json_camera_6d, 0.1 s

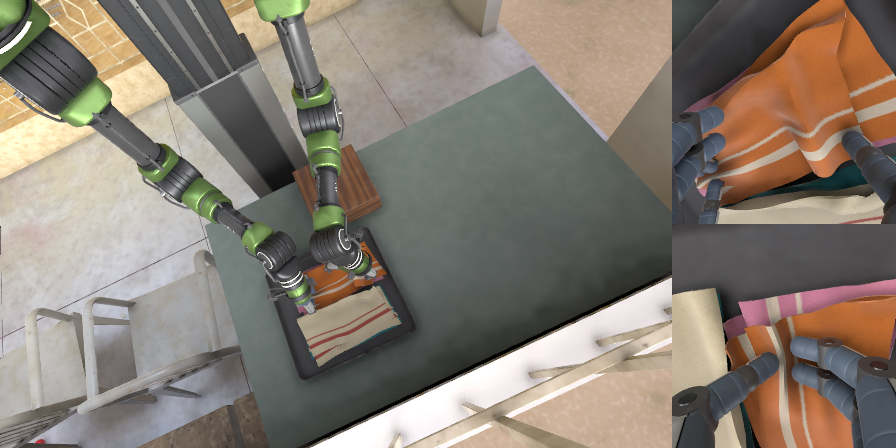R -73 208 1102, 21 37 90, -34 -84 43, 9, tips 0 -12 142, 12 13 144, -12 13 144. L 36 132 1088, -9 30 95, 96 27 1, 92, tips 0 55 146, 12 -54 147, -12 -54 147. Base. Camera 1081, -20 -38 -90
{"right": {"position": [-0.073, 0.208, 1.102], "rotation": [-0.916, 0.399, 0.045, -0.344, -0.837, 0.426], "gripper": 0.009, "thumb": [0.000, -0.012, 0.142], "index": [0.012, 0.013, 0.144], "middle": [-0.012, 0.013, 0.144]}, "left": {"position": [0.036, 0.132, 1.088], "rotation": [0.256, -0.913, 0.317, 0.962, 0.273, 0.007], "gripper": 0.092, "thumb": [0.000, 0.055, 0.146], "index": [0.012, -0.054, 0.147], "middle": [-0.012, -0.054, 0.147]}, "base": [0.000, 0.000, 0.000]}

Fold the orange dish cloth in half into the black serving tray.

{"right": {"position": [-0.075, 0.210, 1.103], "rotation": [-0.916, 0.399, 0.045, -0.344, -0.838, 0.424], "gripper": 0.004, "thumb": [0.000, -0.011, 0.142], "index": [0.012, 0.011, 0.144], "middle": [-0.012, 0.011, 0.144]}, "left": {"position": [0.036, 0.132, 1.088], "rotation": [0.256, -0.914, 0.316, 0.962, 0.273, 0.012], "gripper": 0.092, "thumb": [0.000, 0.055, 0.145], "index": [0.012, -0.053, 0.147], "middle": [-0.012, -0.053, 0.147]}, "base": [0.000, 0.000, 0.000]}
